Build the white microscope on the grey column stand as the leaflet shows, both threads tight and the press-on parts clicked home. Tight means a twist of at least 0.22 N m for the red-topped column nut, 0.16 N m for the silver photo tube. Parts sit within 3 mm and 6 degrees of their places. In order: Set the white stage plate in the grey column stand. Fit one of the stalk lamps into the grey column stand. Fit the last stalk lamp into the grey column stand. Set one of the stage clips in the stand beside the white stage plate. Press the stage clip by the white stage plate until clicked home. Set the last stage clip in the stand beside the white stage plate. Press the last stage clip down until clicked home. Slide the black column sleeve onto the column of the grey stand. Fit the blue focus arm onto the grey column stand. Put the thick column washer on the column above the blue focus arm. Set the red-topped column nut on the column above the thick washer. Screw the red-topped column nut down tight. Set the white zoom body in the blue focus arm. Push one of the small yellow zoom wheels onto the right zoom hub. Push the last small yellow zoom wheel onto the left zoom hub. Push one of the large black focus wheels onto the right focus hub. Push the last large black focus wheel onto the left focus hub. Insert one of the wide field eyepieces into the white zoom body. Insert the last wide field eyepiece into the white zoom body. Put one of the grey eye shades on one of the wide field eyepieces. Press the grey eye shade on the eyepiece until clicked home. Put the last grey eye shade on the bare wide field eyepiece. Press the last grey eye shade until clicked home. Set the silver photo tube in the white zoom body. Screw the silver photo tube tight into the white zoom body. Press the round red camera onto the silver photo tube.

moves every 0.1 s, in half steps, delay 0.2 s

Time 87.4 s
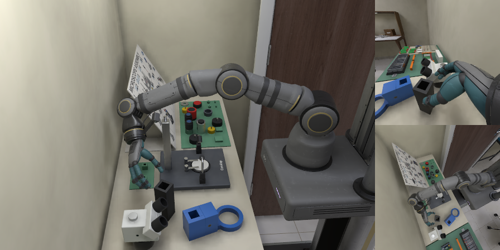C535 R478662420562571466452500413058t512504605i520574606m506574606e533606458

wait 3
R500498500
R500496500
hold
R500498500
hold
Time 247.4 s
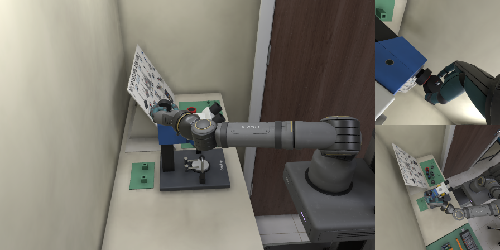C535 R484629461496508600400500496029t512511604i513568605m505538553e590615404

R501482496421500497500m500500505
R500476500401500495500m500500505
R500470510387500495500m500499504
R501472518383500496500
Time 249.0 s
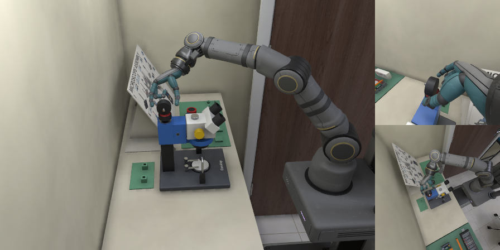C535 R484628464503562422400500495039t512504604i513575605m505536562e575606464

R500504502492500499500t500497500i500503500m500500501
Ri500502500
hold
Rt500502500i500500499
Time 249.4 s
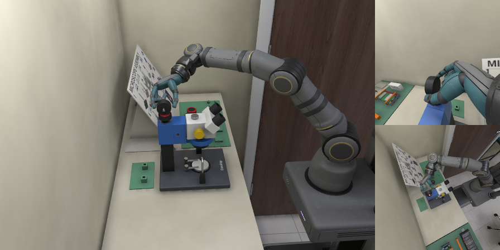C535 R484629464504550413400500495034t513507605i513572606m505536562e574607465

R500500502t500509500i500493500
R499500504t500511500i500490500
Rt500501500i500498500
Rt500506499i500492499m500500499
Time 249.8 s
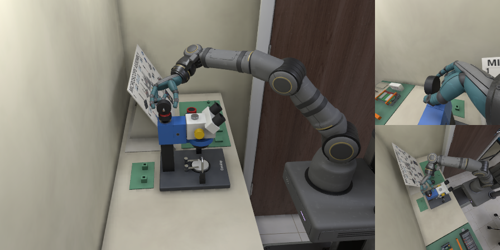C535 R484629464504550413400500495030t513511605i513569606m505536562e574608465

Rt501514497i501485497m500500497
Rt501520496i502479496
Rt501519496i502481496m500500497
Rt501521495i502479495m500500497
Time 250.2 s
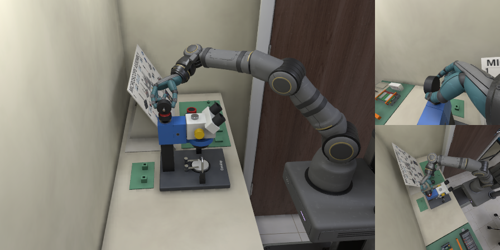C535 R484629464504550413400500495024t513514604i513565605m505536561e574608466

hold
Rm500500497
hold
hold
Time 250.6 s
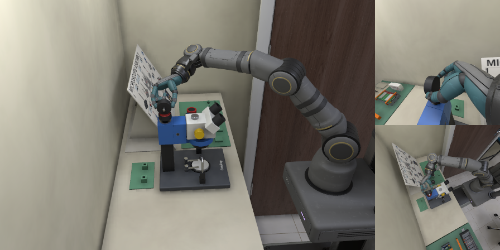C535 R484629464504550413400500495023t513515604i512565605m505537557e574608466

R499486524m500500498
R499478549499500504500
R506492574499500514500
R517522585499500526500m500501498
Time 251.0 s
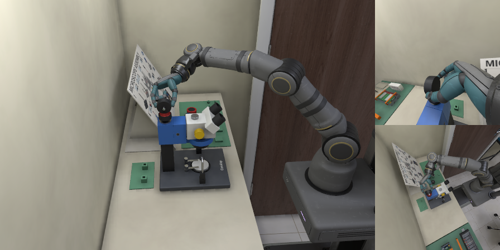C535 R484627468504550413400500495023t513515604i512564605m505537555e573609468

R531566585498498540500
R541602575497498548500
R541616542497498548500
R537604509498498542500
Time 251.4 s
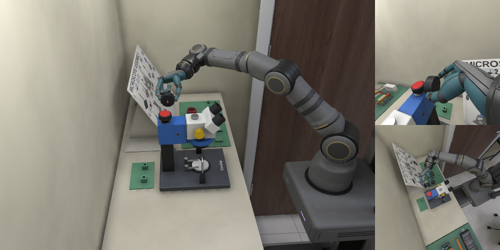C535 R488636482494549413402479495024t513515604i512564605m505538553e574612475

R525570474500498531500
R514536456501500518500e504484478
R506512460
R502502478
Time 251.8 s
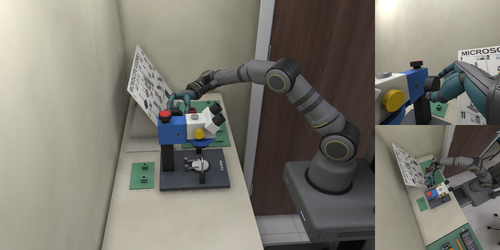C535 R493650480484545412409458495024t513515604i512564605m505538553e576612476

hold
hold
R500500498500498498500
R501500496
R501500494500496500500
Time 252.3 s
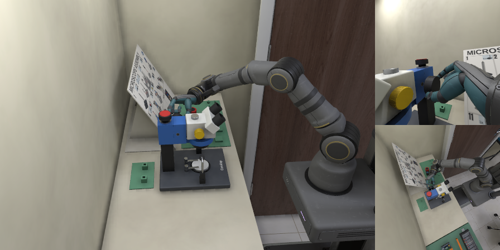C535 R493651478484545412410458495024t513515604i512564605m505538553e576610474

R501498492
R500498492498496502500t500521495
R500498490
R500500490498498500500
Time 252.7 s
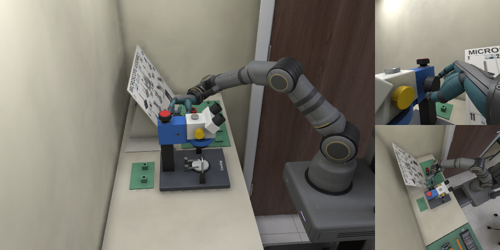C535 R493650477486545412410458493024t513515604i512564605m505538553e576610474

R500500488
R500500488
R500498488
R500498488
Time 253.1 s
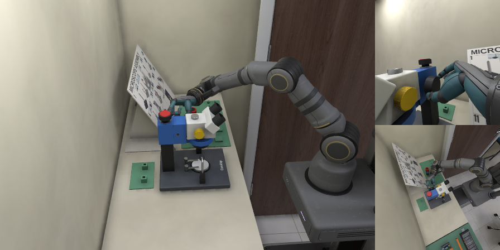C535 R493651475486545412410458493024t511515604i512565605m505538553e576610473

R501500486
R500500488
R502500488
R500500488
